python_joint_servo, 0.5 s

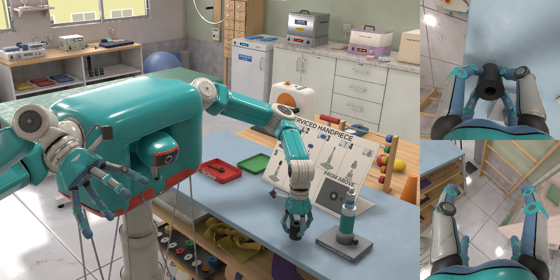R joints 8 81 37 143 -91 85 -27, 351 -353 446, 74 20 -64, -2 -95 -31, 126, tips 0 -73 123, 72 0 123, 0 72 123, -72 0 123. L joints 42 59 -59 104 66 -80 13, 411 311 55, 0 0 -100, -79 62 -1, 35, tips 0 24 123, 24 0 123, 0 -24 123, -24 0 123. Torso joints 553. Base. Camera 906 -789 869, -56 73 -39, 79 61 0
right.servo_j([0.142, 1.417, 0.650, 2.490, -1.591, 1.487, -0.476])
right.gripper.move(0.126)
right.move_thumb(0.000, -0.073, 0.123)
right.move_index(0.072, 0.000, 0.123)
right.move_middle(0.000, 0.072, 0.123)
right.move_ring(-0.072, 0.000, 0.123)
left.servo_j([0.725, 1.023, -1.023, 1.816, 1.153, -1.389, 0.223])
left.gripper.move(0.035)
left.move_thumb(0.000, 0.024, 0.123)
left.move_index(0.024, 0.000, 0.123)
left.move_middle(0.000, -0.024, 0.123)
left.move_ring(-0.024, 0.000, 0.123)
torso.move(0.553)
base.move(0.000, 0.000, 0.000)

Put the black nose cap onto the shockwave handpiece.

right.servo_j([0.144, 1.420, 0.650, 2.488, -1.588, 1.487, -0.476])
left.servo_j([0.795, 1.102, -0.876, 1.950, 1.294, -1.572, 0.927])
left.gripper.move(0.020)
left.move_thumb(0.000, 0.007, 0.115)
left.move_index(0.001, 0.000, 0.111)
left.move_middle(0.000, 0.000, 0.111)
left.move_ring(0.000, 0.000, 0.111)
torso.move(0.552)
